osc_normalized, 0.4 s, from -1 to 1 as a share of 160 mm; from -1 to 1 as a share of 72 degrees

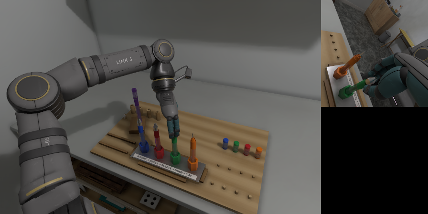R 402 -20 957, -1 -2 -100, -86 -51 2, 17, tips 13 25 104, 20 55 105, 5 54 105. Base. Camera 23 -215 1354, 69 42 -59, 46 -89 -9

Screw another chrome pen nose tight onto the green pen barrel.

[-0.013, -0.008, 0.003, 0.004, 0.000, 0.638, 0.56, 0.000, 0.000, 0.000, 0.000, 0.000, 0.000, 0.000, 0.000, 0.000, 0.000, 0.000, 0.000]
